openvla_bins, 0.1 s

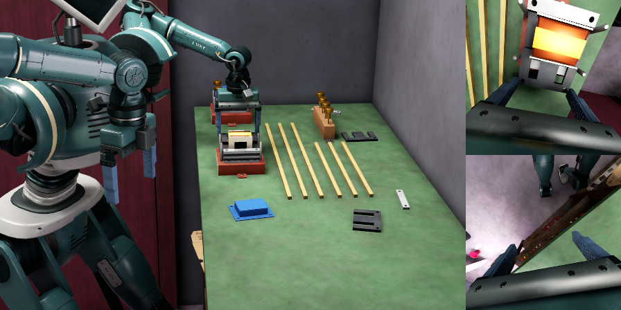R -183 51 1335, 0 92 39, 44 -35 83, 110. L 14 -68 2070, 0 92 40, -100 3 -7, 96. Base. Camera 1623, 0 -92 -39

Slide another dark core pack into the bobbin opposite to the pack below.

128 128 128 128 128 128 255 128 129 127 128 128 128 191 128 128 128
